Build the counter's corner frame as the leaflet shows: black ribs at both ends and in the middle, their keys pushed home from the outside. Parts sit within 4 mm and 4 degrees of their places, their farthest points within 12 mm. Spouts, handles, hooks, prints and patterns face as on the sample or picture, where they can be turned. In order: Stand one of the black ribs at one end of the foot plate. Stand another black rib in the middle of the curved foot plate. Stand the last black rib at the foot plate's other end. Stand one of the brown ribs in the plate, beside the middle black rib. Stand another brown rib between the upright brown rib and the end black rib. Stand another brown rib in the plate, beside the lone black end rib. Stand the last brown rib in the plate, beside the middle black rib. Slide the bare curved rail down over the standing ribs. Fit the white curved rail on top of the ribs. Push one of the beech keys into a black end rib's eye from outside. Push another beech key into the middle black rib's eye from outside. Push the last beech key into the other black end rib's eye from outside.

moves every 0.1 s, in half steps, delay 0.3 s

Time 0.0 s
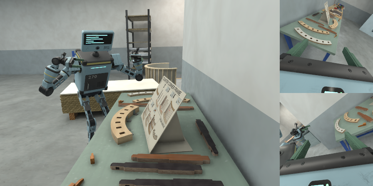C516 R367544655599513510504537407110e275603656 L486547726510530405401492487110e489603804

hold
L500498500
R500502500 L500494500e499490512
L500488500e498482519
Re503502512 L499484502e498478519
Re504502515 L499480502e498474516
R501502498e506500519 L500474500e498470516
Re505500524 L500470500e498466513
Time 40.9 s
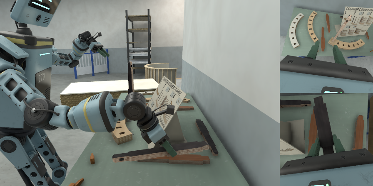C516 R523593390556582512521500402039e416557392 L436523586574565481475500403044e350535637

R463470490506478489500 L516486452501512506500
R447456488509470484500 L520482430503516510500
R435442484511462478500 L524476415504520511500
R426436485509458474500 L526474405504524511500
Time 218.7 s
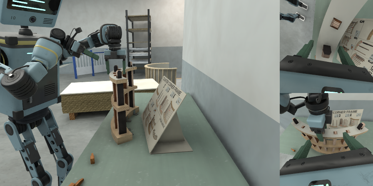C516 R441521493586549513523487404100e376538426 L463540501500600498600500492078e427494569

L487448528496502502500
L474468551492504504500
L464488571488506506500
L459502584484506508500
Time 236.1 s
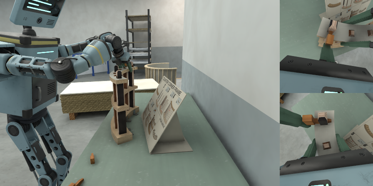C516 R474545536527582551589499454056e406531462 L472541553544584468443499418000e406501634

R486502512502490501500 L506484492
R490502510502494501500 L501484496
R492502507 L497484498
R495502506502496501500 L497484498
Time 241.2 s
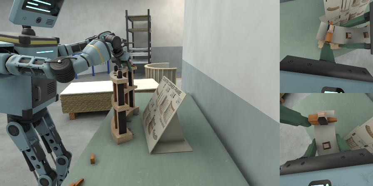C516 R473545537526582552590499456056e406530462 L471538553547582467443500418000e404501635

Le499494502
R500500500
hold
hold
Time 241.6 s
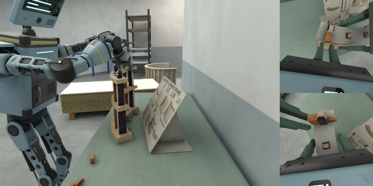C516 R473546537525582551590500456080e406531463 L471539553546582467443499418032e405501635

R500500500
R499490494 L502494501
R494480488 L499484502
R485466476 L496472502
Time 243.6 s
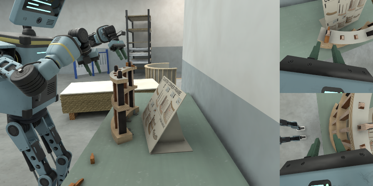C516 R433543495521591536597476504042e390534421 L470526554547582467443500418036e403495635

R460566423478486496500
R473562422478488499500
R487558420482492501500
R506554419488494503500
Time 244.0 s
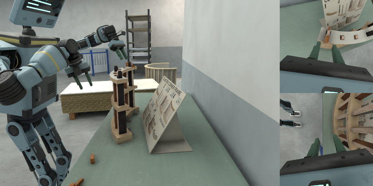C516 R423560476523595521594473520042e373538404 L470526554547582467443500418036e403495635

R522552417492496507500
R534550415493500510500
R540548413493500510500
R542548414493500510500
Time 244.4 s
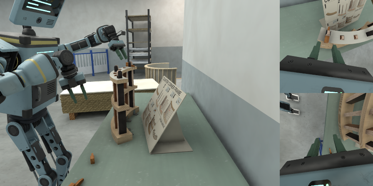C516 R423571460521597513593476527042e363539398 L470526554547582467443500418036e403495635

R541548416493500510500
R541548416493500510500
R541546416493500510500
R542546417494500508500
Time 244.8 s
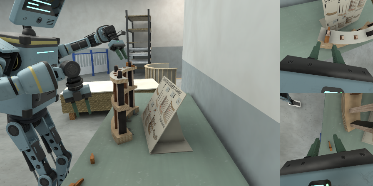C516 R433583439512599508595486529042e360540397 L470526554547582467443500418036e403495635

R542546417494500508500
R538542423494500508500
R532536434494502508500
R525526454
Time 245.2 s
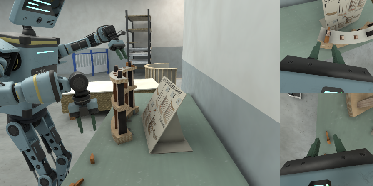C516 R441592423506600504595493529042e363541399 L470526554547582467443500418036e403495635

R518514473498500503500
R510506487
hold
hold
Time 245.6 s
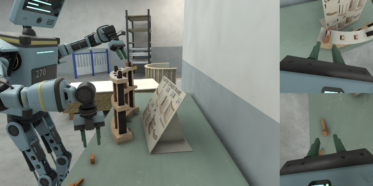C516 R448600409500600501596500529042e371542404 L470526554547582467443500418036e403495635

hold
R497510500
R496520499500502500500
R493536500
R491548498500504500500
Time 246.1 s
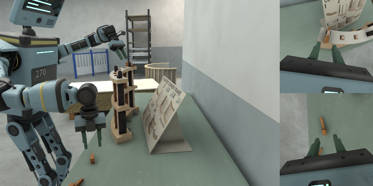C516 R448600409500600500596500529042e371543405 L470526554547582467443500418036e403495635

R493550500
R494546501
R497540500
R500534500
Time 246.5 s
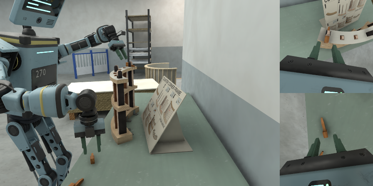C516 R446609408500600500596500527042e370546405 L470526554547582467443500418036e403495635

R500524500
R500514500500502500460
R500506500500502500460
R500502500498500499462
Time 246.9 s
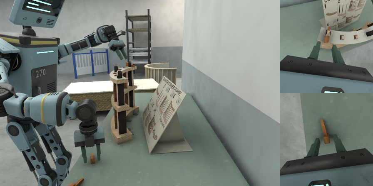C516 R446616408500600500596500527042e370548406 L470526554547582467443500418036e403495635

hold
R500500500
hold
R500498500 L500500497500500500540
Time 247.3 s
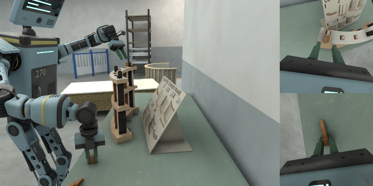C516 R446618409500600500596500526015e370549407 L470526554547582467443500418036e403495635

R500492500 L496494492502506501540
R500482500 L491484486503514502540
R498466503500502500500 L484472471505528504528
R496452509502506501500 L478464459506540505500
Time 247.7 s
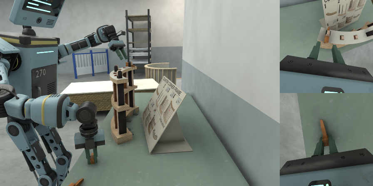C516 R446618409500600500596500526015e370549407 L470526553546582467442500418044e403495635

R488444526503516500500 L477462450506548505500
R479440544503526500500 L478466446506552505500
R469438562502538501500 L485486446504554505500
R463436572502546501500 L494508451500556503500
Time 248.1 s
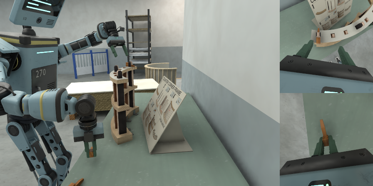C516 R445608411501600500598499520015e368546404 L466518545533585459421501439079e406493628

R461438578502548501500 L505532456499556502500
R462438581502550501500 L511548458496556502500
R462438581502550501500 L514558461493556502500
R464436581502552501500 L516562462490554500500
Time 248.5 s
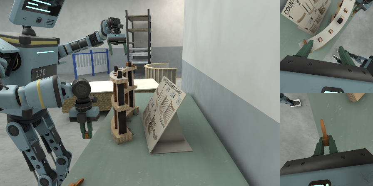C516 R437594426501600501599499488015e364543400 L464519534511586451403499477079e411497617

R473434582503552502500e527486510 L512558464491546498500
R482432584502550504500e541466516 L508554466492536497500
R492430584500552503500e552448521 L503548470494522498500
R502426584500552503500e560436527 L498542473496510499500
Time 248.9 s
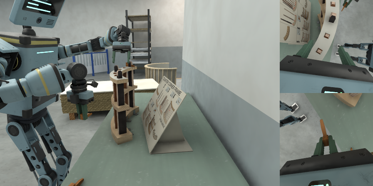C516 R429580444501600502587500451015e366541401 L467532525490583446401498516079e416507603

R505428584499552504500e562430534 L495538476
R508428583499552504500e559424542 L494530481
R512428584499550502500e554416548 L495518484
R514432585500546500500e549412554 L497516490
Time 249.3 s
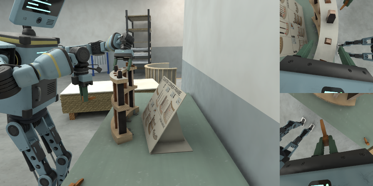C516 R428566460499600501566501425015e375532405 L467541520484582444404500527079e417511597

R518434586500544500500e546422559
R521436586498544499500e546440569 L500502500
R522440587500544497500e540442573
R523440582500540497500e530436573
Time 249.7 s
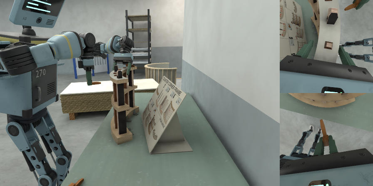C516 R431548481498600500530501405015e390509419 L467545517485582444404500527079e417514596

R525454566500534497500e522454567 L500498500
R530470550501526498500e518474556
R531490528501516498500e514492538
R532508511
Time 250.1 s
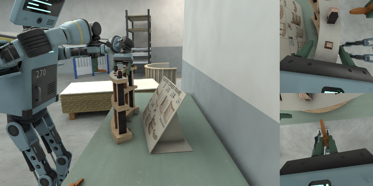C516 R436536499500600499500499400015e397497435 L467545517485582444404500527079e417514596

R526508502
R516506499500500500500 L500498500500500500460
R507504498 L499500502500500500460
L500500500500502500460
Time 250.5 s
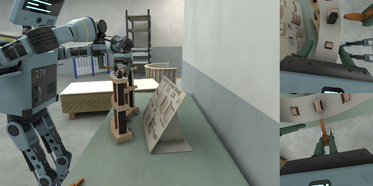C516 R443536503500600500493500400015e399497441 L467545517485582444404500527079e417514596

L500500500500500500460
R500500500 L501500498500500500490
L502500501500500500490
L500500500500498500490
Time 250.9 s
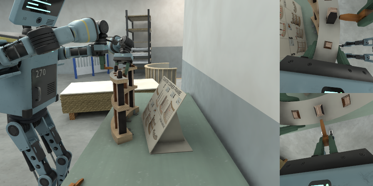C516 R444536502500600500493500400015e400497441 L466545517484582445404500527056e417514596

hold
hold
hold
hold
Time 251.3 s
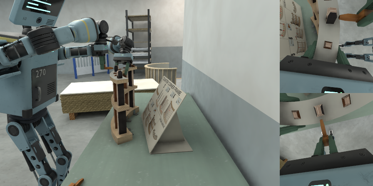C516 R444536502500600500493500400015e400497441 L466545517484582445404500527056e417514596

R500502500
R500506500
R501510498 L499500502
R502512497
R504512498 L499500502500500500500
R506510499
R510506500
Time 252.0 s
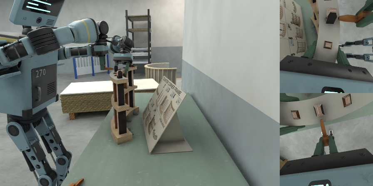C516 R444538502500600500493500400015e400498441 L466545517484582445404500527056e417514597

R514502498 L497500500500502500500
R517500498 L496500502
R516502499498500499500
R516502499 L496500499
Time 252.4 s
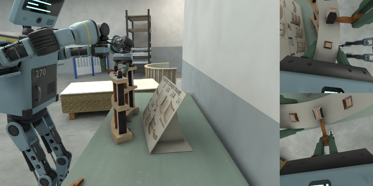C516 R446540502500600500493500400015e400499442 L466545517484582445404500527056e417514597

R517502498
hold
hold
hold
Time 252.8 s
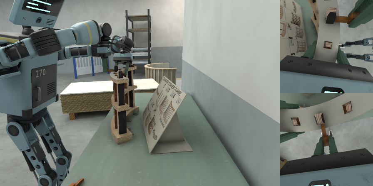C516 R448540502499600499493499400015e401499443 L466545517484582444404500527056e417514597

R515502496 L491500498502506501500
R522502497501500496500
R528502496 L488500499
R530500497
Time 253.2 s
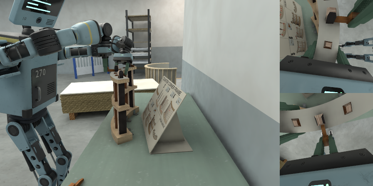C516 R448540502499600499493499400015e401499444 L466545517485582444404500527056e417514597

R528500496499502494500
R525502496
R520500497
R515500496
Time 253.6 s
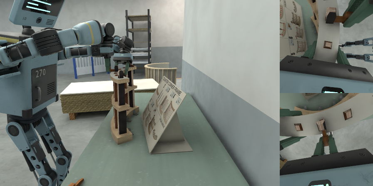C516 R452540502499600499494499400015e402499446 L466545517485582444404500527056e417514597

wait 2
R506500499500500497500 L492500497
R500500500500498497500 L495500496500504500500
L497500498500502500500
R500500500500498500510 L500500497
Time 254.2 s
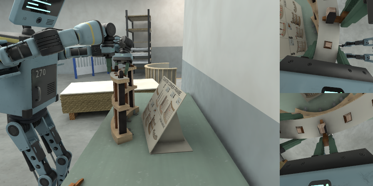C516 R453540502500600499493499400015e402499446 L466545517485582444404500527056e417514597

R500500500500498500508 L501500498502500501500
hold
hold
hold
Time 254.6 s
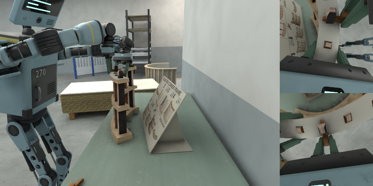C516 R453540502500600499495499400024e402499446 L466545517484582445404500527056e417514597

R496500499499500492500
R492500501499500482500
R487500500498500476500
R484500501498500473500
R484500501499500472500
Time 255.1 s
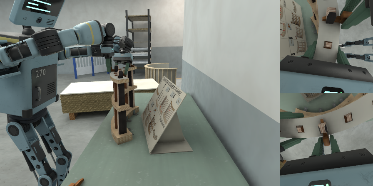C516 R452540502505600499495499400023e401499443 L466545517484582445404500527056e417514597

R484498501499500472500
R486498502499500474500
R489498502498500479500
hold
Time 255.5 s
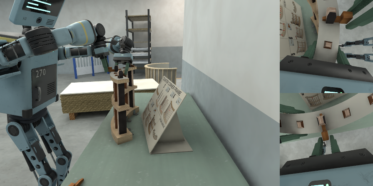C516 R449540502525597497495499400023e397497436 L466545517484582445404500527056e417514597

R498500499500500497500
hold
R500500500500500500477
hold
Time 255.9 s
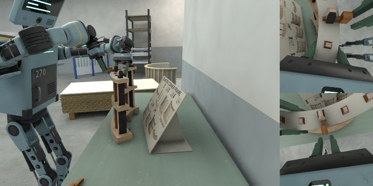C516 R447539502537593497495499400023e396497433 L466545517484582445404500527056e417514597

hold
hold
hold
R501502498
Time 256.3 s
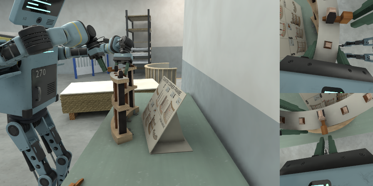C516 R447539502538593497495499400006e396497433 L466545517484582445404500527056e417514597

R504502498
R510502497
R516500499 L498500499
R518500499 L496500499500502500500
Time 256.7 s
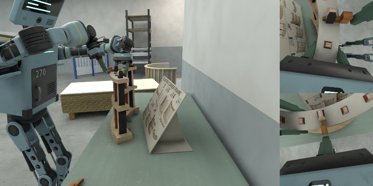C516 R447539502538593497495499400000e396497433 L466545517484582445404500527056e417514597

R525500496 L490500500500504500500
R534500495 L486500499500506500500
R532500497 L483500500502508501500
R528500496 L480500500502510501500
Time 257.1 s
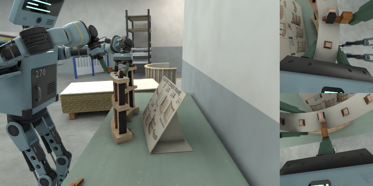C516 R450540502536593497495499400000e397497434 L466545517485582444404500527056e417514597

R525500496 L478500499500512500500
R526498495 L476500499500514500500
R529496494 L476498499500514503500
R532496494 L474498498
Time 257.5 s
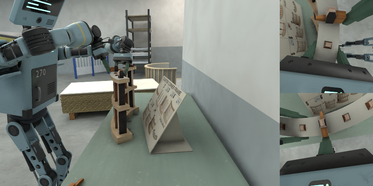C516 R452540502535594497496499400000e398498436 L466545518485582445404501527056e417514598

R528496493 L477498498500512503500
R519496494 L482498497500508503500
R508496496 L491498496500506503500
R498496499 L498498496500502503500
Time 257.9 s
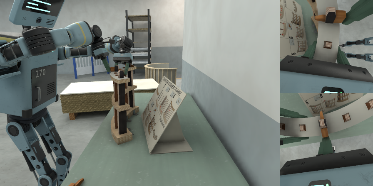C516 R452540502533594497496499400000e398498436 L466545518485582445404501527056e417514598

R494498498 L500498497500500503500
R494500498 L501498498
hold
hold
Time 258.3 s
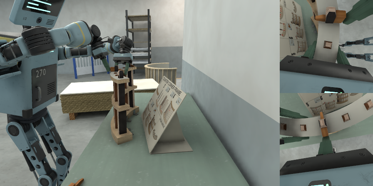C516 R452539502536593497495499400000e397498435 L466545517485582445404501528056e417514597

hold
R500500500500500500536 L500498500500498503524
hold
L500500500
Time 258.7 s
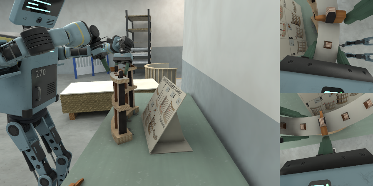C516 R451539502538593497495499400000e397498434 L466545517485582445404501528056e417514596

hold
L500502500500500500500
hold
R499496502 L500496503
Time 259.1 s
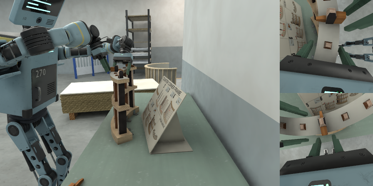C516 R451540501538593497495499400036e397498434 L466545517484582445404500527080e417514596

R499490502 L501490508
R497478500e496482502 L504478515
R496468499 L508464523
R494460501 L508448526
R494458501 L508436526
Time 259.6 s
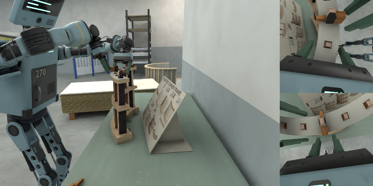C516 R451539502538593497495499400036e397497435 L466544518484582445404500527080e417514597

R496464499 L507432520
R497476500 L504438511
R500488500 L500450503
L500466500
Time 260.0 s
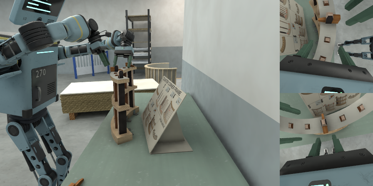C516 R450530502538593497495499400036e396492435 L468533523484582445404500527080e417508598

R500498500 L500482500
hold
L500498500
hold
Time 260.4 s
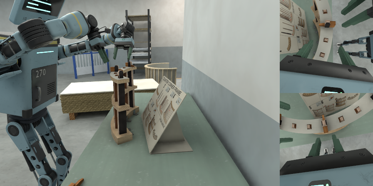C516 R450527502537593497495499400036e395491436 L468522525484582445404500528080e416502595

hold
B500499500
B500496500
B500492500
B500487500
